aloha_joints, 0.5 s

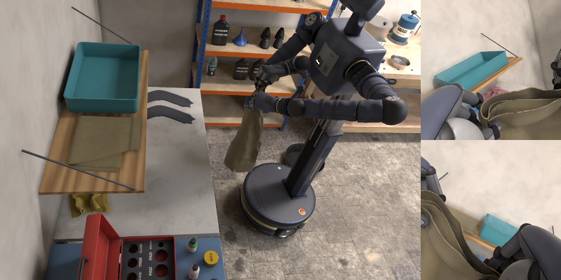R joints 36 1 -64 131 -33 -110 60, 448 30 1283, 55 13 -82, 83 -19 53, 0, tips 16 35 125, 22 50 126, 3 47 126, -12 47 122, -27 49 109. L joints 130 58 -144 114 -11 16 129, 506 151 1287, 0 -49 -87, -72 60 -34, 0, tips 23 -55 118, 21 -71 125, 5 -41 122, -12 -55 122, -27 -87 110. Torso joints 935. Base. Camera 1114 1092 2204, -28 -62 -73, -95 28 13
[2.270, 1.019, -2.518, 1.990, -0.189, 0.272, 2.250, 0.00, 0.023, -0.055, 0.118, 0.021, -0.071, 0.125, 0.005, -0.041, 0.122, -0.012, -0.055, 0.122, -0.027, -0.087, 0.110, 0.623, 0.025, -1.112, 2.291, -0.568, -1.926, 1.052, 0.00, 0.016, 0.035, 0.125, 0.022, 0.050, 0.126, 0.003, 0.047, 0.126, -0.012, 0.047, 0.122, -0.027, 0.049, 0.109, 0.935, 0.000, 0.000, 0.000]

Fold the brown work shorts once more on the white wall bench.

[2.283, 1.017, -2.524, 1.989, -0.184, 0.277, 2.254, 0.00, 0.019, -0.070, 0.109, 0.021, -0.059, 0.121, 0.005, -0.036, 0.119, -0.012, -0.055, 0.122, -0.028, -0.088, 0.110, 0.628, 0.021, -1.107, 2.294, -0.564, -1.931, 1.044, 0.00, 0.016, 0.055, 0.118, 0.020, 0.038, 0.121, 0.004, 0.042, 0.123, -0.012, 0.047, 0.122, -0.027, 0.049, 0.109, 0.914, 0.000, 0.000, 0.000]
